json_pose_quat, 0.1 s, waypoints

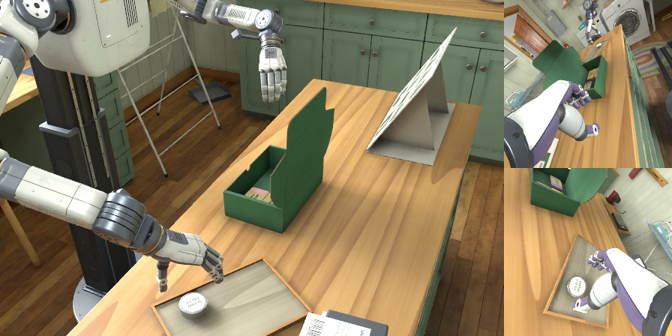R 529 -388 886, 0 0 -100, 65 76 0, 86, tips 15 -3 124, 21 98 125, 4 98 125, -13 98 122, -28 98 106. L 384 286 954, 10 -20 -97, -43 87 -22, 48, tips 15 -15 124, 21 -78 125, 4 -78 125, -12 -79 121, -27 -81 109. Base. Camera 996 -985 1624, -39 74 -55, 89 45 -3
{"right": {"position": [0.529, -0.388, 0.886], "rotation": [0.001, -0.344, -0.939, -0.001], "gripper": 0.086, "thumb": [0.015, -0.003, 0.124], "index": [0.021, 0.098, 0.125], "middle": [0.004, 0.098, 0.125], "ring": [-0.013, 0.098, 0.122], "little": [-0.028, 0.098, 0.106]}, "left": {"position": [0.384, 0.286, 0.954], "rotation": [0.026, -0.227, 0.968, -0.109], "gripper": 0.048, "thumb": [0.015, -0.015, 0.124], "index": [0.021, -0.078, 0.125], "middle": [0.004, -0.078, 0.125], "ring": [-0.012, -0.079, 0.121], "little": [-0.027, -0.081, 0.109]}, "base": [0.000, 0.000, 0.000]}

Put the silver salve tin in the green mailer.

{"right": {"position": [0.529, -0.388, 0.882], "rotation": [0.003, -0.343, -0.939, -0.001], "gripper": 0.084, "thumb": [0.015, -0.001, 0.124], "index": [0.021, 0.095, 0.125], "middle": [0.004, 0.095, 0.125], "ring": [-0.013, 0.096, 0.122], "little": [-0.028, 0.096, 0.107]}, "left": {"rotation": [0.027, -0.226, 0.968, -0.110], "middle": [0.004, -0.077, 0.125], "little": [-0.028, -0.080, 0.109]}, "base": [0.000, -0.001, 0.000]}
